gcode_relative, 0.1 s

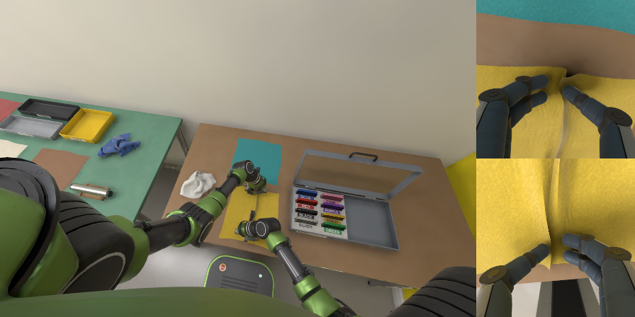R 282 6 856, 0 0 -100, -2 -100 0, 16, tips 0 -16 144, 12 17 146, -12 16 145. L 506 -1 856, 0 0 -100, -2 -100 0, 17, tips 0 17 144, 12 -17 145, -12 -17 146. Base. Camera 98 13 1825, 52 10 -85, 19 -98 0

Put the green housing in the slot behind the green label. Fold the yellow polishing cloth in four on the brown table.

T1 G91 G1 X0.0 Y0.0 Z0.0 A0.0 B0.0 C0.0 S30.9
T1 M100 (thumb) 0.0 -1.3 -0.7
T2 G91 G1 X0.0 Y0.0 Z0.0 A0.0 B0.0 C0.0 S30.5
T2 M100 (thumb) 0.0 1.1 -0.5
